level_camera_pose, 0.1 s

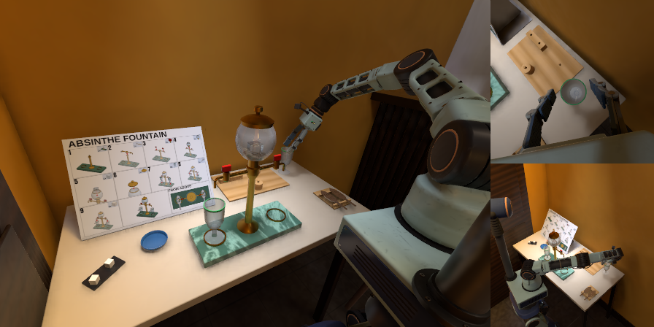R 231 392 966, -49 87 0, 1 0 100, 81. Base. Camera 535, 3 46 89, 100 -6 0
R558598492451587500501500600081 B500500500

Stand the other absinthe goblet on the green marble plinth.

R558601492451587500501500600080
